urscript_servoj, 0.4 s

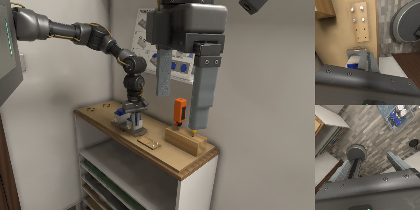R joints -28 136 36 114 -71 35 145, 441 -395 467, 0 0 -100, 0 -100 0, 110. L joints 82 34 -111 85 -63 -7 60, 549 294 98, 5 2 -100, -99 -13 -5, 8. Torso joints 917. Base. Camera 316 -661 570, 32 88 -35, 95 -32 5
servoj([-0.4810, 2.3669, 0.6350, 1.9900, -1.2444, 0.6163, 2.5337]) # right
rq_move(0) # right
servoj([1.4388, 0.5857, -1.9449, 1.4889, -1.1015, -0.1194, 1.0390]) # left
rq_move(237) # left
set_torso([0.917])
set_base([0.000, 0.000, 0.0000])

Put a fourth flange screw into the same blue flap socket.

servoj([-0.4793, 2.3676, 0.6360, 1.9916, -1.2451, 0.6168, 2.5355]) # right
servoj([1.5307, 0.8321, -2.0124, 1.6472, -1.1051, -0.0491, 0.6011]) # left
rq_move(255) # left
set_base([0.000, 0.000, 0.0003])
